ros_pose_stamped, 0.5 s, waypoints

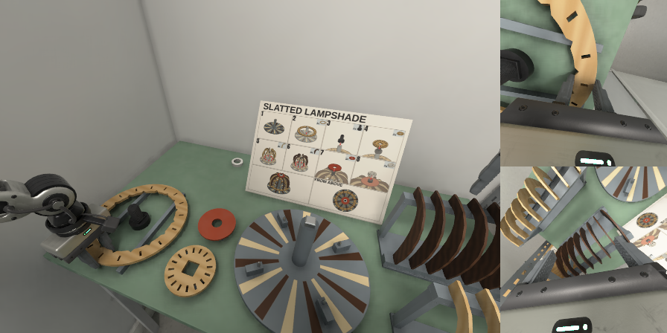R 340 -400 271, 0 0 -100, 72 70 0, 110. L 367 375 27, -1 0 -100, -96 29 1, 34. Base. Head 2 38. Camera 126 4 503, 78 3 -62, 4 -100 0
right_pose: {position: {x: 0.3395, y: -0.4002, z: 0.2713}, orientation: {x: 0.390, y: 0.921, z: 0.002, w: 0.002}}
right_gripper: {position: 0.1100}
left_pose: {position: {x: 0.3668, y: 0.3752, z: 0.0267}, orientation: {x: 0.598, y: -0.802, z: -0.004, w: 0.004}}
left_gripper: {position: 0.0343}
base: {forward: 0.0000, left: 0.0000, turn_left: 0.000}
head: {pan: 0.042, tilt: 0.669}

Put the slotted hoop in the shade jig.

right_pose: {position: {x: 0.3396, y: -0.4002, z: 0.2713}, orientation: {x: 0.390, y: 0.921, z: 0.002, w: 0.002}}
left_pose: {position: {x: 0.3558, y: 0.3255, z: 0.1017}, orientation: {x: 0.577, y: -0.817, z: -0.002, w: 0.002}}
left_gripper: {position: 0.0005}
